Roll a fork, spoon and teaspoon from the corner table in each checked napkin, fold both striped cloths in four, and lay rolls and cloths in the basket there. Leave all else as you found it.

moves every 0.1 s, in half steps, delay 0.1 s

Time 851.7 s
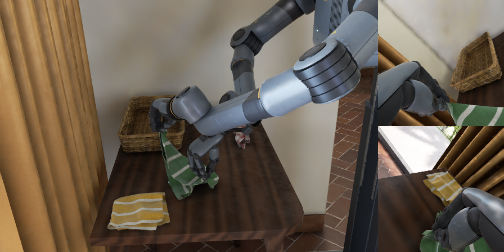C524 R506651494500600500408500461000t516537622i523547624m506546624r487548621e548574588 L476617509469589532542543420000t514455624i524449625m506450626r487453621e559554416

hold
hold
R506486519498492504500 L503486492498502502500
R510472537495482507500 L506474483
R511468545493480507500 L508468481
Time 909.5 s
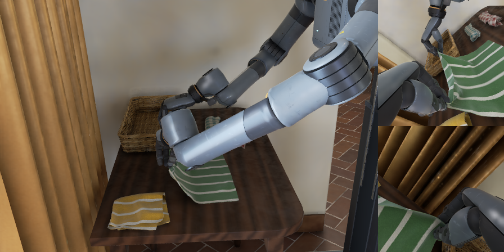C524 R478634543470595499405470495000t515540624i524550625m506553626r487548621e577588611 L482631481482596520519524405000t515455624i524449625m506450626r487453621e562553413

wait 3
R502500502 L502502500500500498500
R511508505500500502500 L514510502500502496500
R521518510 L525516507500504496500
R529520511498500504500 L531520508499504494500
R531518510 L533518508499504494500
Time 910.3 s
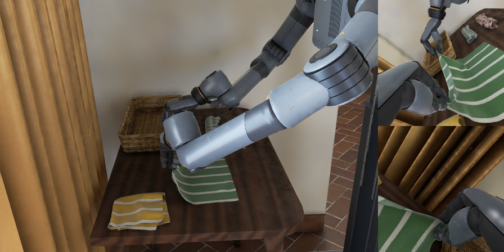C524 R482637545468595498406468495000t515540624i524550625m506553626r487548621e582589612 L487634482486597520517523404000t515455624i524449625m506450626r487453621e563554412

R529518511500500504500 L533516508499504494500
R529516509500500504500 L533514506499506494500
R531512508499500506500 L535512506500506496500
R533510508499500508500e532502512 L535510506500504496500
R537508506501500508500e532500512 L537508506500504496500
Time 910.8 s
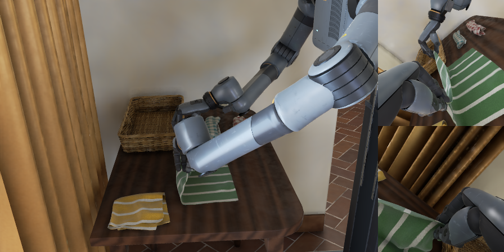C524 R489641547463593498407463495000t515540624i524550625m506553626r487548621e589590614 L495638484491597520514521403000t515455624i524449625m506450626r487453621e564554411

R537508506501500506500e533502508 L537506506502506496500
R535510506499500506500e533502508 L537508506
R533510506499500508500e533500508 L535510504500504498500
R533512506499500508500e531500506 L535510504500506496500
R533512504499500508500 L535512504
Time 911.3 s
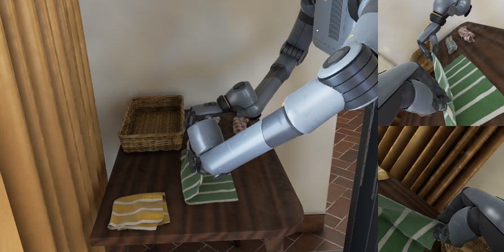C524 R500643549456590498410456495000t515540624i524550625m506553626r487548621e600590617 L506640485495598521510521403000t515455624i524449625m506450626r487453621e568554409

R533514504499500508500 L534514502500504498500
R533516504499500508500 L534516502500504496500
R533516504501500508500 L534518502500504496500
R533518504501500508500 L535518504500504498500
R530518503499500508500 L532518502500504498500
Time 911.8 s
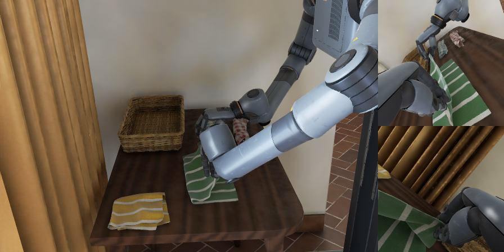C524 R508647550450586498414449495000t515540624i524550625m506553626r487548621e606590618 L515644486498598521507521402000t515455624i524449625m506450626r487453621e570555407

R529518503499500506500 L530518503500504496500
R518512502500500504500 L518510502
R506504501500500502500 L506504501500502500500
hold
hold
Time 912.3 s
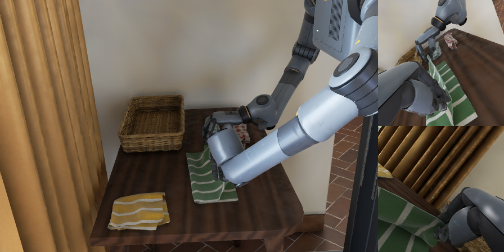C524 R512650550446584497416446495000t515540624i524550625m506553626r487548621e610590618 L520647486500598521505521402000t515455624i524449625m506450626r487453621e572556407

hold
R506506499500500502500 L508504501500502500500
R514512500498500504500 L518512500500504502500
R516514502499500506500 L520516500500506502500
R515514504501500506500 L520518500500506500500
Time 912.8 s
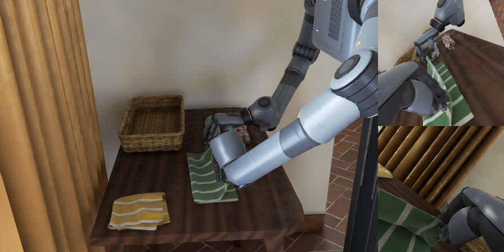C524 R514651550444583497417444496000t515540624i524550625m506553626r487548621e610590618 L522649487500598521503521402000t515455624i524449625m506450626r487453621e573556407

R514514502501500506500 L518518502500506500500
R514516502499500506500 L516518500500506502500
R512516501498500504500 L514520498500506502500
R512516501498500504500 L514520498498506500500
R512516501501500506500 L514520500496506500500
